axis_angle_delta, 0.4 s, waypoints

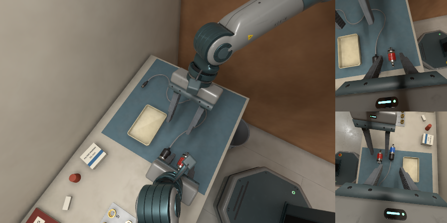R 678 -25 149, 3 45 -89, 100 -7 0, 62. L 615 66 59, -1 -46 -89, -100 3 0, 62. Camera 616 140 650, 21 -34 -92, -87 -50 -2

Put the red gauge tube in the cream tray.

right position: 0.0 -0.1 0.0; rotation: -0.70 0.71 -0.01 0.2
left position: -0.2 -0.2 -1.6; rotation: -0.59 0.50 -0.63 0.2; gripper: 4.8
